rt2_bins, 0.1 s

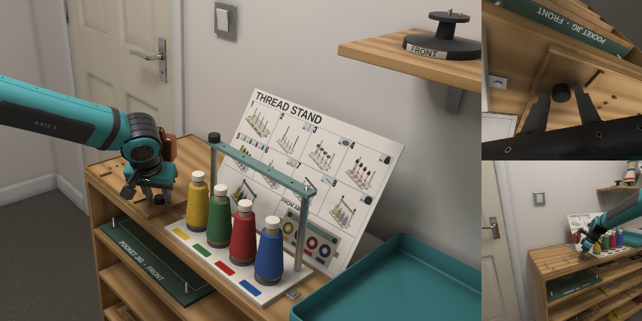R 547 -172 27, 41 15 -90, -34 94 0, 37. Camera -221 -841 648, 77 44 -46, 52 -86 4

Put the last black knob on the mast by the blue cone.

0 128 128 128 128 128 128 169
